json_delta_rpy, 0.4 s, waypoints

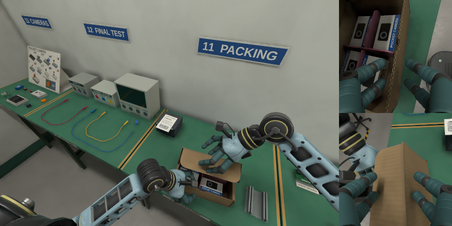R 416 -14 201, -13 62 -78, 99 0 -16, 57, tips 18 -37 131, 19 37 131, -19 37 131, -19 -37 131. L 353 23 66, 32 -49 -81, -95 -15 -28, 30, tips 19 23 131, 19 -23 131, -19 -24 131, -19 23 131. Base. Camera 132 26 635, 70 24 -67, 32 -95 0

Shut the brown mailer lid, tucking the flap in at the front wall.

{"right": {"position": {"x": -0.3, "y": 0.3, "z": -0.6}, "grip": 0.52, "thumb": {"thumb_x": 0.0, "thumb_y": 0.7, "thumb_z": 0.0}, "middle": {"middle_x": 0.0, "middle_y": -0.9, "middle_z": 0.2}, "ring": {"ring_x": 0.0, "ring_y": 0.9, "ring_z": 0.0}}, "left": {"position": {"x": -4.8, "y": 36.2, "z": 33.5}, "rotation": {"roll": -7.6, "pitch": -3.7, "yaw": 2.8}, "grip": 0.14, "thumb": {"thumb_x": 0.0, "thumb_y": -8.0, "thumb_z": -2.0}, "index": {"index_x": 0.0, "index_y": 10.2, "index_z": -2.0}, "middle": {"middle_x": 0.0, "middle_y": 10.2, "middle_z": -2.0}, "ring": {"ring_x": 0.0, "ring_y": -10.6, "ring_z": -2.0}}, "base": {"forward": -0.1, "left": 0.0, "turn_left": 0.0}}
